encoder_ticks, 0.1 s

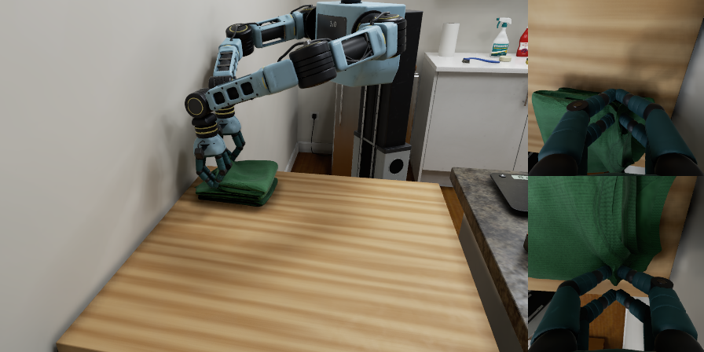R joints 82 6 -106 73 -89 71 -83, 463 27 928, -6 3 -100, 87 -49 -7, 3, tips 19 -11 129, 19 8 129, -19 5 128, -19 -5 128. L joints 83 27 -107 67 -87 75 11, 546 184 929, -8 5 -100, 87 -48 -10, 0, tips 19 5 131, 19 -5 132, -19 -8 129, -19 11 129. Torso joints 805. Base. Camera 730 1208 1425, -28 -86 -43, -95 31 -2
2983,2119,839,2883,1035,2855,1100,3,19,-11,129,19,8,129,-19,5,128,-19,-5,128,2998,2352,833,2805,1060,2901,2173,0,19,5,131,19,-5,132,-19,-8,129,-19,11,129,805,0,0,2048

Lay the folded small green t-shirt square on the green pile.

2976,2116,833,2870,1029,2848,1092,0,19,4,123,19,-14,116,-19,-14,116,-19,14,117,2989,2339,832,2784,1057,2892,2167,0,19,-16,120,19,26,112,-19,14,116,-19,-12,117,805,0,0,2048
